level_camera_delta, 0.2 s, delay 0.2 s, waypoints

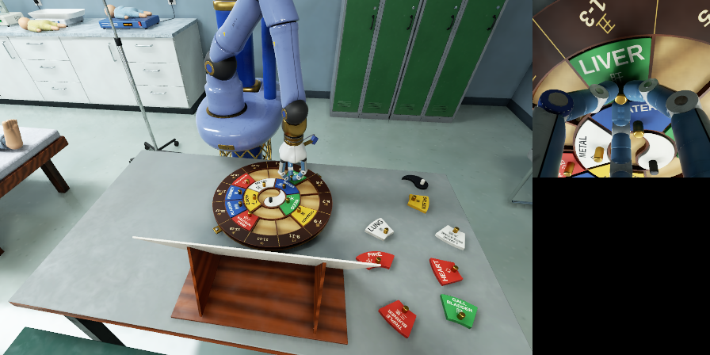R 67 620 725, -1 100 4, 8 4 -100, 7, tips 0 -12 146, 10 5 146, -10 5 146. Base. Camera 659, -2 65 76, 100 3 0

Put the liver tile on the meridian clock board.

R500502500500500500501t500499500i501500500m499500500 B500500500
